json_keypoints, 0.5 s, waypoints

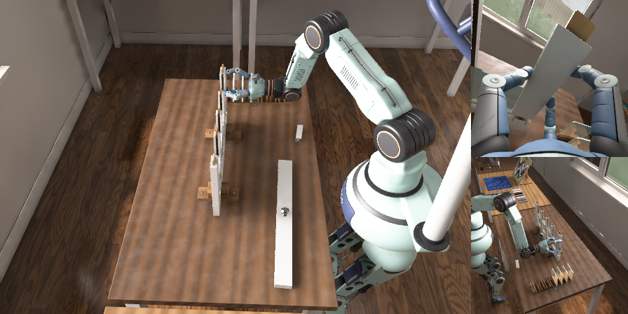R 494 -429 185, 100 -1 0, -1 -100 1, 65, tips 0 -37 147, 36 22 147, -35 22 147. Base. Camera 414 805 1097, 2 -69 -72, -100 -3 0
{"arm": {"points": [374.5, -428.0, 184.8, 495.0, -387.1, 184.8, 494.0, -471.7, 185.2], "thumb": [0.0, -37.4, 146.8], "index": [35.6, 22.4, 146.5], "middle": [-34.9, 22.1, 147.1]}, "base": [0.0, 0.0, 0.000]}

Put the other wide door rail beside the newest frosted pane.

{"arm": {"points": [374.4, -428.2, 173.2, 494.8, -394.6, 173.2, 494.0, -464.6, 173.5], "thumb": [0.0, -19.2, 141.8], "index": [28.4, 9.4, 143.9], "middle": [-28.7, 9.1, 144.9]}}
